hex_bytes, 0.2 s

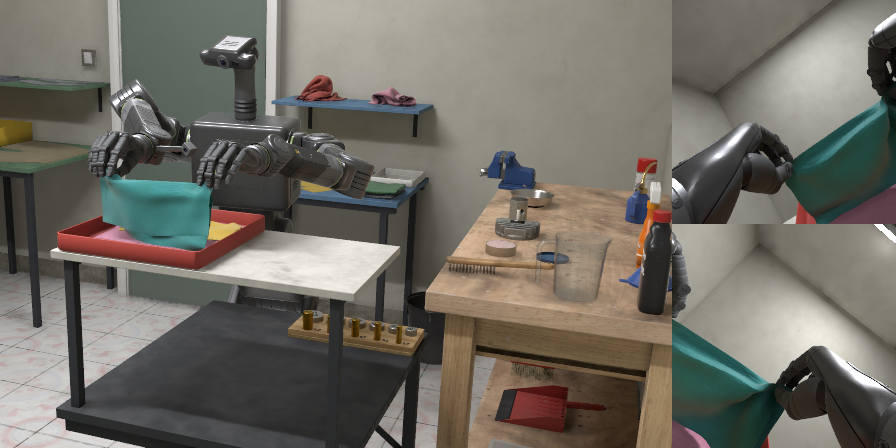R -428 319 1563, -17 58 -80, -13 -82 -56, 0, tips 17 45 121, 19 59 126, 3 58 126, -13 51 121, -28 52 109. L -233 322 1512, -35 58 -74, 23 82 53, 0, tips 17 -47 121, 22 -60 125, 4 -55 123, -12 -53 122, -28 -56 109. Base. Camera 767, 1 25 97, 100 -3 0

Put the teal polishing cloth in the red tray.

8048187CE915804815FFF8008008008008008008008008008008008008008008008098317E06F88147D4FFF800800800800800800800800800800800800800800800800800800
